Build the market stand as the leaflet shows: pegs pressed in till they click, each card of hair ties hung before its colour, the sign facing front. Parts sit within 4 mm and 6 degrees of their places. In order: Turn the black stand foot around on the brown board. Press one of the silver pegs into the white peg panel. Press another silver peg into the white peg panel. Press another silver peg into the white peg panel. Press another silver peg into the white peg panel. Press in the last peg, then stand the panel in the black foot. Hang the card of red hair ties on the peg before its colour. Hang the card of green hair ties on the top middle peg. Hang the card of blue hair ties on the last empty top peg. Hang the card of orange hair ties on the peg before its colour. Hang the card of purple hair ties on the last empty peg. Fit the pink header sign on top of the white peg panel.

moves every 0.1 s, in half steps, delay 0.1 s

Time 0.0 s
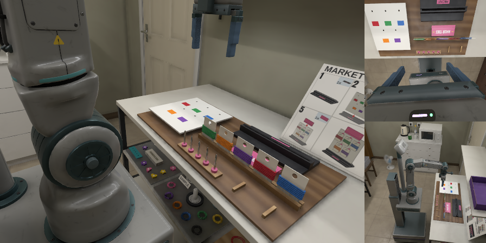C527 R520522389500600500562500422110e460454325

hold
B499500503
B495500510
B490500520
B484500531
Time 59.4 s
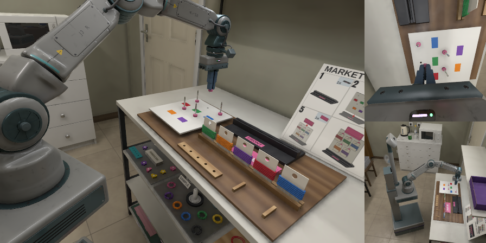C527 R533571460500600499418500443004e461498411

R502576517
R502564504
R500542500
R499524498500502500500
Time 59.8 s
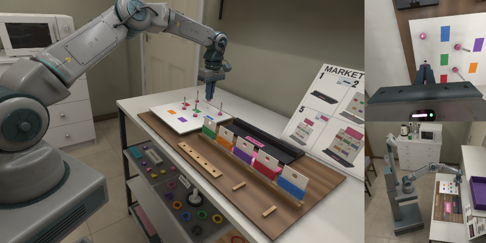C527 R534585466500600500418500443004e464507415

R500510500
R500502500
hold
hold
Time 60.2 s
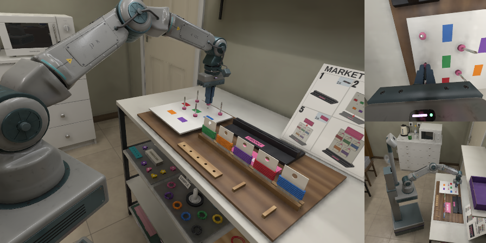C527 R534589466500600500417500444004e464508416

hold
hold
R499504498
R499510498
R499512498
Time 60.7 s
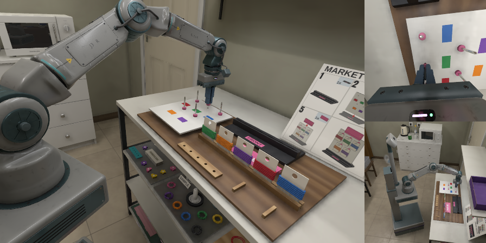C527 R533590465500600500417500444004e464508416

R500512500
R500512500
R500516500
R500522500
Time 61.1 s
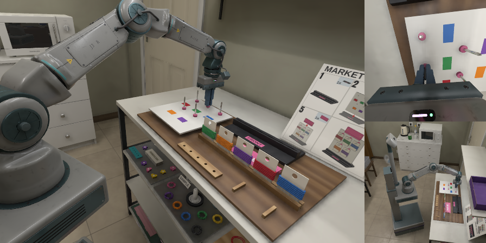C527 R533591465500600500417500444004e464508416

R500528500
R500528500
R500526500
hold
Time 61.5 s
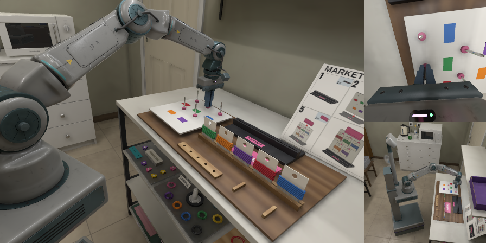C527 R533593465501600500417501444005e464509416

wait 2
R500512500
R500498500500500500500
R502484499505500493500
R504468503513500485500e464456495
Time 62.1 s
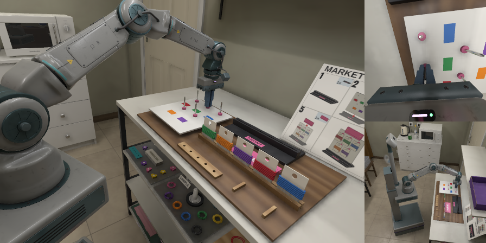C527 R533592466501600500417501444005e464509416

R506452504515500477500
R507446505516500474500
R504440503518500473500
R499438498518500473500
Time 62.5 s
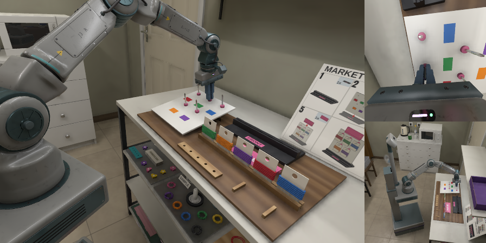C527 R535583466518598512419521445005e455498414

R493440495518500473500
R489444492518500473500
R483444488519500475500
R479446486519500475500
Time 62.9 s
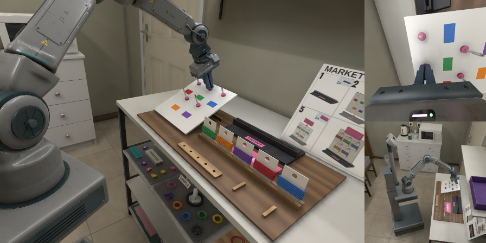C527 R533570465537590525426544449005e444484408

R476448483518500473500
R472452480518500473500
R469454477518500473500
R467456474518500473500
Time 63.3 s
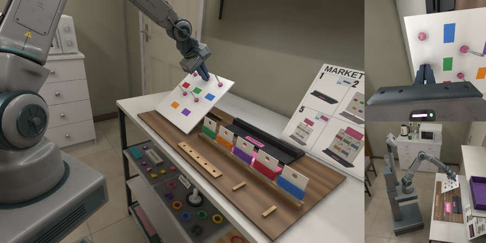C527 R527559461553576537437564457004e434472397

R464458473518500473500
R463460474519502475500
R460464473519502475500
R459468471518500473500
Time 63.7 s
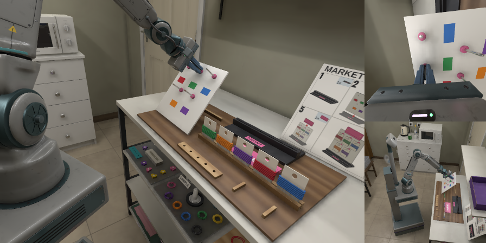C527 R519550456567559546451581467004e425464386

R457472468518500473500
R457476468518500473500
R455478467520500472500
R453480468520500472500
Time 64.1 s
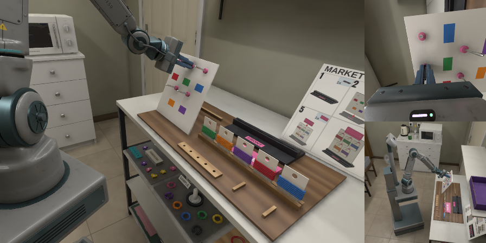C527 R510544449576538552469593478004e421460376

R452482466518500473500
R455480467518502473500
R467468474518502473500
R487458487517500476500
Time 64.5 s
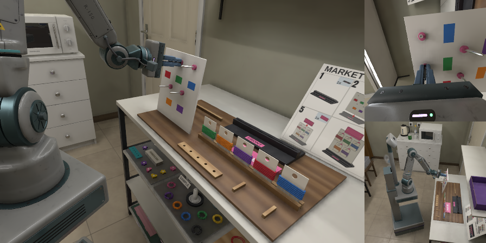C527 R499540442582515556488599491004e419458372

R525456510514500482500
R561460532508500489500
R582468549504500494500
R590476551
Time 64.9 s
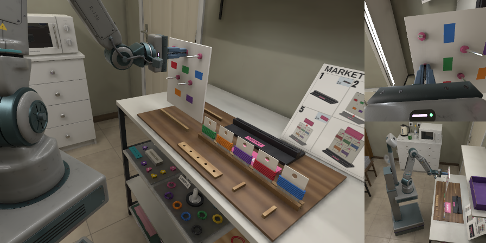C527 R507531446582501557499600500004e419459375

R594480554
R595482549e525530559
R598486523
R599488493503500501500
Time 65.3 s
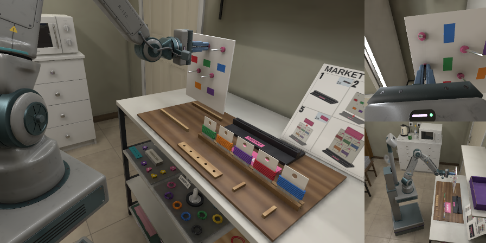C527 R527527456582500557500600500004e424465387

R594492456
R581498429
R570500416503500501500
R568500413e546502484
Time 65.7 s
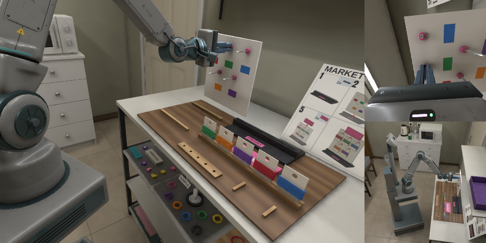C527 R545527446582500557499600501004e435467389

R568502413e545504487
R567502414e548508485
R568502413503500501500e550510484
R567500414e551512486
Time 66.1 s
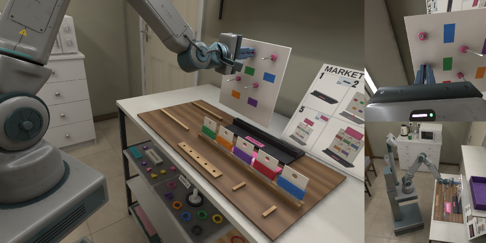C527 R560527427582500557498600502004e445468385

R561502421503500501500e550514489
R552506430e547516490
R539510447
R525512465
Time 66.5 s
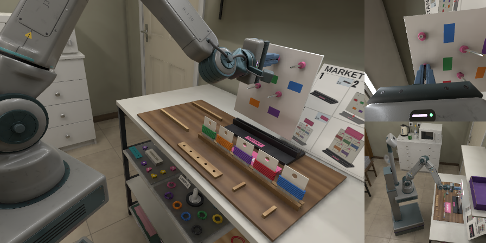C527 R572529410582500557497600504004e455471382

R514510482
R505506493
R501502497
hold
